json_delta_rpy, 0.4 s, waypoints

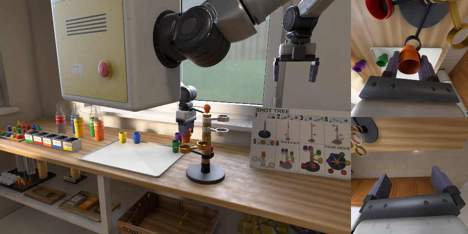R 398 -364 1238, 0 0 -100, 34 -94 0, 94. L 437 68 974, 0 0 -100, -100 -2 0, 46. Base. Camera -432 -508 1294, 78 58 -23, 59 -81 0

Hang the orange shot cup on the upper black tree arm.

{"right": {"position": {"x": 0.1, "y": 0.0, "z": -0.3}}, "left": {"position": {"x": -9.0, "y": -2.9, "z": -8.1}, "rotation": {"roll": -0.1, "pitch": 0.3, "yaw": 0.0}, "grip": 0.47}, "base": {"forward": 0.0, "left": -0.1, "turn_left": 0.0}}
